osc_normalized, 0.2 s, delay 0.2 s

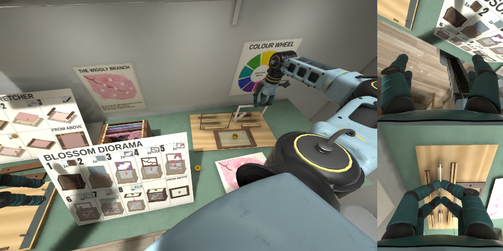R 317 -647 939, -1 0 -100, -84 54 0, 0, tips 19 -5 130, 19 7 130, -19 8 130, -19 -4 130. L 338 216 1125, 0 0 -100, 0 -100 0, 112, tips 19 66 131, 19 -66 131, -19 -66 131, -19 66 131. Base. Head -36 51. Camera 114 -47 1402, 51 -38 -78, -59 -80 0

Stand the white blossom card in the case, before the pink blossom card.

[0.003, -0.003, 0.066, 0.000, 0.000, 0.000, 1.00, 0.000, 0.000, 0.000, 0.000, 0.000, 0.000, 0.000, 0.000, 0.000, 0.000, 0.000, 0.000, 0.000, 0.000, 0.000, 0.000, 0.000, 0.000, -1.00, 0.000, 0.000, 0.000, 0.000, 0.000, 0.000, 0.000, 0.000, 0.000, 0.000, 0.000, 0.000, 0.000, 0.000, 0.000, 0.000, 0.000]
